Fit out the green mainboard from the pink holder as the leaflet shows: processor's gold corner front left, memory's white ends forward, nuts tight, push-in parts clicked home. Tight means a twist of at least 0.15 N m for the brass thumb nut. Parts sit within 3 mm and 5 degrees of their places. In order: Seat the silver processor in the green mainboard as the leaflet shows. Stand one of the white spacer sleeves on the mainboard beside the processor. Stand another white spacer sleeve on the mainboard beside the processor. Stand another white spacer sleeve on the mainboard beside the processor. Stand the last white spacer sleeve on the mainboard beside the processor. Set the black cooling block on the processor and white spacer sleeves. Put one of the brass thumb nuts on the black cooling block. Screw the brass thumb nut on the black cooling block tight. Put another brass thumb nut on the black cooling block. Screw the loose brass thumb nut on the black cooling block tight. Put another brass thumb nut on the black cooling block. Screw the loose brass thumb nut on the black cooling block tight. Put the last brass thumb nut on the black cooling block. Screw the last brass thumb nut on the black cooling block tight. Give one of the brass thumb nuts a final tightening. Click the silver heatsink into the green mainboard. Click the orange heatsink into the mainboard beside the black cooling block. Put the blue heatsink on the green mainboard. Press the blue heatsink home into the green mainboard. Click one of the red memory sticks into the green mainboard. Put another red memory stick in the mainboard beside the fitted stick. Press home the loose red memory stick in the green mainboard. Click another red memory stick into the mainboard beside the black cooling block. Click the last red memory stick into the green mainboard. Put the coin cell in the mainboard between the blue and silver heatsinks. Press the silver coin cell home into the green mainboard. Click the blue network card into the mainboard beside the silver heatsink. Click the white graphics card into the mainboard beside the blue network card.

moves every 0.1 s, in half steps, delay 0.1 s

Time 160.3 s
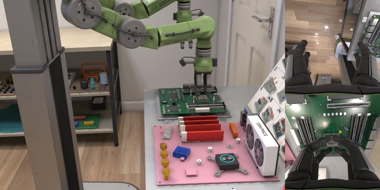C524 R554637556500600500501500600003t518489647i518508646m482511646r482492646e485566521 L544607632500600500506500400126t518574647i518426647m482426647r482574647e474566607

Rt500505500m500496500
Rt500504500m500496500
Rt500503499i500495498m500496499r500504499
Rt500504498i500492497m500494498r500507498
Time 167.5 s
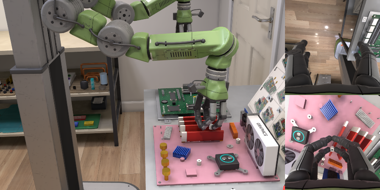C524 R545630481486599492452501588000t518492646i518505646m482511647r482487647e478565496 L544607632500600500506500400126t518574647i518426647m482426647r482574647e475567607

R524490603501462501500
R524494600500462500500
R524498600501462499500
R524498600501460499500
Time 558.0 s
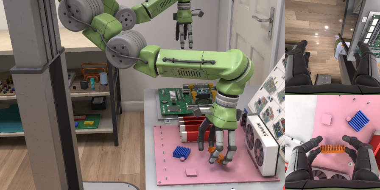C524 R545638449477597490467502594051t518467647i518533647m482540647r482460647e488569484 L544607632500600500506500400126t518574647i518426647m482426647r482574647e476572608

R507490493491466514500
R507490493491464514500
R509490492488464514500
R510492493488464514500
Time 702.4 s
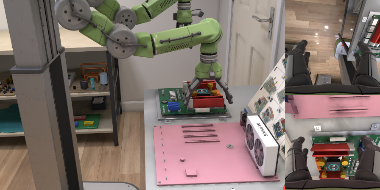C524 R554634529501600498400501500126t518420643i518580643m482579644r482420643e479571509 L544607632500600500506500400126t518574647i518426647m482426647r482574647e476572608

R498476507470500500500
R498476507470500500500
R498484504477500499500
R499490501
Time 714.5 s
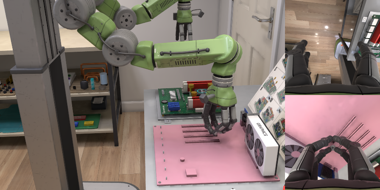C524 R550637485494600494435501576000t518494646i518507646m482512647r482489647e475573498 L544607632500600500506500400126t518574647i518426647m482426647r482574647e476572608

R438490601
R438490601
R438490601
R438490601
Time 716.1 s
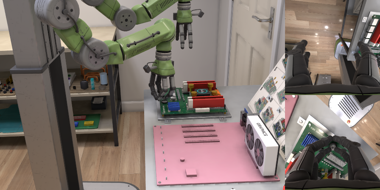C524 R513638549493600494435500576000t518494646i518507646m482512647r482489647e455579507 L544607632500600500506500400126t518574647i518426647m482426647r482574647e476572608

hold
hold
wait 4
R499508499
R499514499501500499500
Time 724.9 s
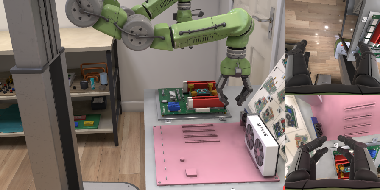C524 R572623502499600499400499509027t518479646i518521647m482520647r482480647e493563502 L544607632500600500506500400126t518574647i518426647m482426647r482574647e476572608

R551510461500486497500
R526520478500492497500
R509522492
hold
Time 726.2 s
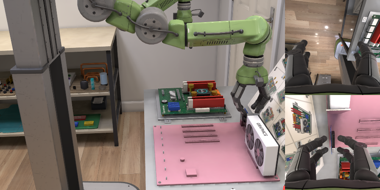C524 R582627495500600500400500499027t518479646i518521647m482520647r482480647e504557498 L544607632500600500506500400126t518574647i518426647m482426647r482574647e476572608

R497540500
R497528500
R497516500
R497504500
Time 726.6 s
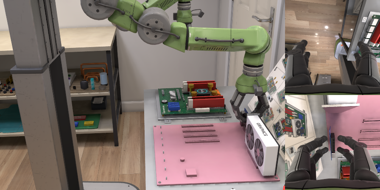C524 R581635495499600500400499500027t518479646i518521647m482520647r482480647e506557498 L544607632500600500506500400126t518574647i518426647m482426647r482574647e476572608

hold
hold
Rt500503500i500497500m500497500r500504500
Rt500505500i500495500m500495500r500506500
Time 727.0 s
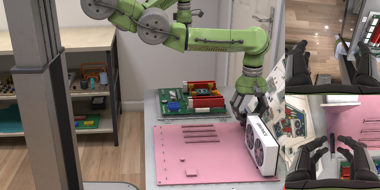C524 R581635495499600500400499500027t518479646i518521647m482520647r482480647e506557498 L544607632500600500506500400126t518574647i518426647m482426647r482574647e476572608

Ri500495500
Rt500505500i500495500m500495500r500506500
Rt500505500i500495500m500495500r500506500
Rt500505500i500495500m500495500r500506500
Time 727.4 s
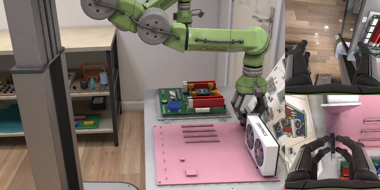C524 R581635495499600500400499500013t518486646i518515647m482514647r482487647e506557498 L544607632500600500506500400126t518574647i518426647m482426647r482574647e476572608

Rt500505500i500495500m500499500r500501499
Rt500505498i500492497m500491497r500510496
Rt500516492i500475487m500474487r500527486
Rt500526484i500461474m500461474r500540474
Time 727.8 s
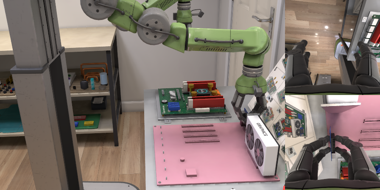C524 R581635495499600500400499500009t518488647i518513647m482513647r482489647e506557498 L544607632500600500506500400126t518574647i518426647m482426647r482574647e476572608

Rt500529481i500458470m500458469r500542469
Rt500528482m500458470
hold
Rr500541470
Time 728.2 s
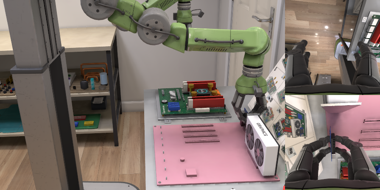C524 R581635495499600500400499500006t518490645i518512646m482512646r482490646e506557498 L544607632500600500506500400126t518574647i518426647m482426647r482574647e476572608

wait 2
R499486499
R497474500
R493460504
R484452512
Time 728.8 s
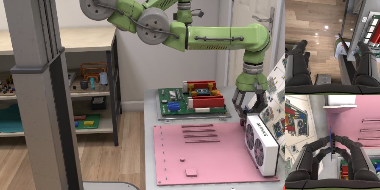C524 R581632495500600500400500500006t518490645i518512646m482512646r482490646e505557498 L544607632500600500506500400126t518574647i518426647m482426647r482574647e476572608

R470448530
R453452549
R438462565
R430472578
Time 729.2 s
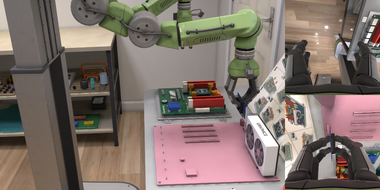C524 R573621505501600500400501500006t518490645i518512646m482512646r482490646e495561502 L544607632500600500506500400126t518574647i518426647m482426647r482574647e476572608

R426482582
R424490583
R424494580
R424494580
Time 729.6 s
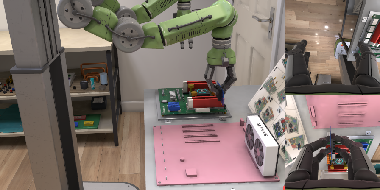C524 R558618522500600500400500500006t518490645i518512646m482512646r482490646e483566507 L544607632500600500506500400126t518574647i518426647m482426647r482574647e476572608

R426492582
R426494582
R424494583
R423494582
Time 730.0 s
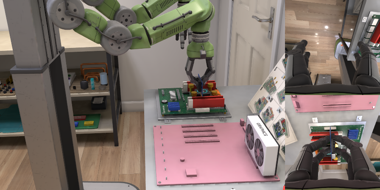C524 R545617537500600500400500500006t518490645i518512646m482512646r482490646e475568510 L544607632500600500506500400126t518574647i518426647m482426647r482574647e476572608

R424494580
R424494580
R426498582
R427504580
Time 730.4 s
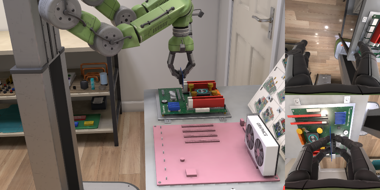C524 R530616554500600500400500500006t518490645i518512646m482512646r482490646e467570513 L544607632500600500506500400126t518574647i518426647m482426647r482574647e476572608

R432516573
R439526564501498501500
R454536548
R472542529
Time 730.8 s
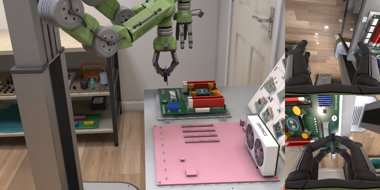C524 R517620569500600500400500500006t518490645i518512646m482512646r482490646e463572516 L544607632500600500506500400126t518574647i518426647m482426647r482574647e476572608

R485538511
R496528501
R497514497
R499504499501500501500
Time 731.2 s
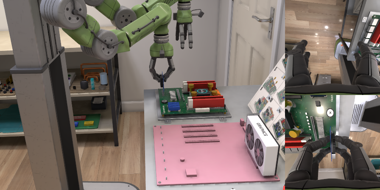C524 R515627571499600500400499500006t518490645i518512646m482512646r482490646e462574517 L544607632500600500506500400126t518574647i518426647m482426647r482574647e476572608

hold
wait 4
R497498497
R497500497
R497506497
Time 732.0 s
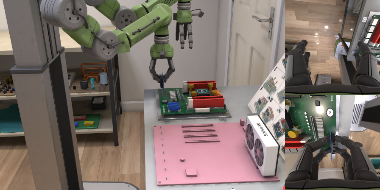C524 R515628571499600500400499500006t518490645i518512646m482512646r482490646e462574517 L544607632500600500506500400126t518574647i518426647m482426647r482574647e476572608

R497514497503500500500
R497518497
R497518497
R496518496t500527484i500458470m500458470r500540472
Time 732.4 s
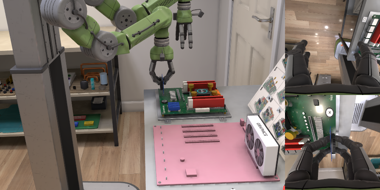C524 R515631571498600501400498500006t518490645i518512646m482512646r482490646e461576516 L544607632500600500506500400126t518574647i518426647m482426647r482574647e476572608

R495516494
R495516494
hold
hold
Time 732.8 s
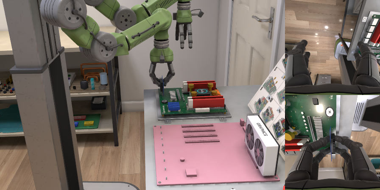C524 R515632571499600502400499499006t518490645i518512646m482512646r482490646e461576516 L544607632500600500506500400126t518574647i518426647m482426647r482574647e476572608

R496504496
R497494497
R499492499
hold
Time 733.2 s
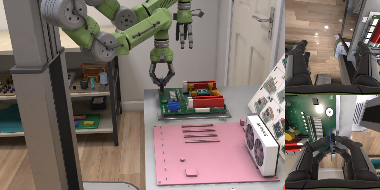C524 R515631571498600501400498500006t518490645i518512646m482512646r482490646e461576516 L544607633500600500506500400126t518574647i518426647m482426647r482574647e476572608

hold
Rt500521488i500467479m500466479r500532480
Rt500508497i500487495m500487495r500512495
Rt500499500i500501500m500501500r500500501
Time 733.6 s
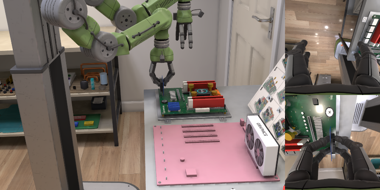C524 R515631571498600501400498500006t518490646i518512646m482512646r482490646e461576516 L544607632500600500506500400126t518574647i518426647m482426647r482574647e476572608

Rt500499500i500501500m500501500r500499500
Rt500499499i500501499m500501499r500499499
Rt500499499i500501499m500501499r500499499
Rt500495500i500504500m500504500r500494500
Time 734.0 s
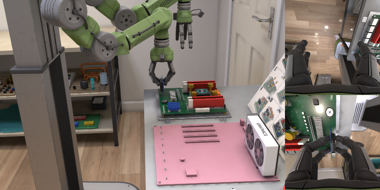C524 R515631571498600502400498500012t518487646i518515646m482515646r482487647e461576516 L544607632500600500506500400126t518574647i518426647m482426647r482574647e476572608

Rt500494501i500505500m500505500r500494500
Rt500496501i500503500m500503500
Ri500501500
Rt500499500
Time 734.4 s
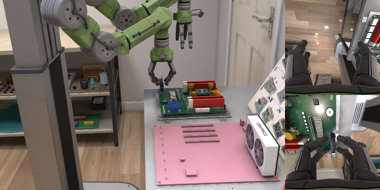C524 R515631571498600501400498500021t518482646i518519646m482519646r482482647e461575516 L544607632500600500506500400126t518574647i518426647m482426647r482574647e476572608

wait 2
R500482494t500494500i500506500m500506500r500494500
R503464486t500489500i500512500m500511500r500488500
R512456462t500487500i500513500m500513500r500487500
R520458436
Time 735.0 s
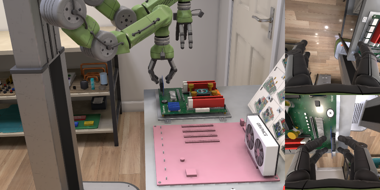C524 R515627570499600502400499500033t518475646i518524646m482524646r482476647e461575516 L544607632500600500506500400126t518574647i518426647m482426647r482574647e476572608

R529468411
R536478397
R539486391497500500500
R539488391
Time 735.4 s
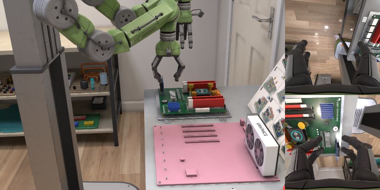C524 R521620554499600502400499500050t518467646i518532646m482533646r482468647e459573510 L544607632500600500506500400126t518574647i518426647m482426647r482574647e476572608

R539490391
R542490391
R546488393
R549488393
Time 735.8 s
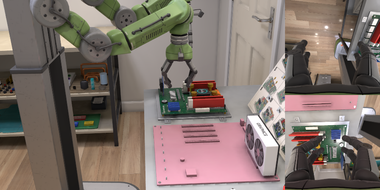C524 R529618532498600502400498500050t518467646i518533646m482533646r482467647e459572505 L544607632500600500506500400126t518574647i518426647m482426647r482574647e476572608

R553490395
R555488398497500497500
R557488399
R560488399
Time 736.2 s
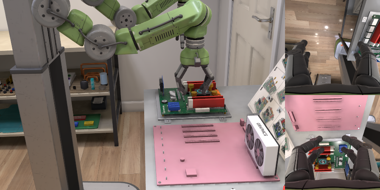C524 R541615508499600502400499500050t518467646i518533646m482533646r482467647e468568501 L544607632500600500506500400126t518574647i518426647m482426647r482574647e476572608

R562490402
R564490404
R566488407
R568488408
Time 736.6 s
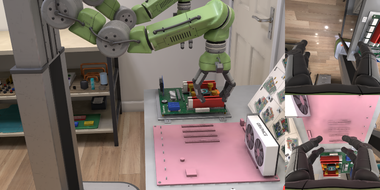C524 R555613488499600501400499499050t518467646i518533646m482533646r482467647e482564495 L544607632500600500506500400126t518574647i518426647m482426647r482574647e476572608

R568488408497500497500
R568488408
R565488411
R562490416e567448458 Le503502500
